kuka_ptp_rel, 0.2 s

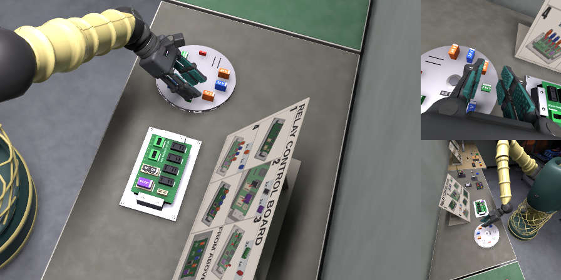R joints 128 11 45 110 65 61 121, 806 7 71, 71 -19 -68, -26 -97 0, 35. Torso joints 532. Camera 765 -838 1296, 6 49 -87, 100 2 8

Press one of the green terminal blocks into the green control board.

PTP_REL {A1 -0.88, A2 0.01, A3 -0.45, A4 0.35, A5 -1.63, A6 -0.23, A7 1.05}
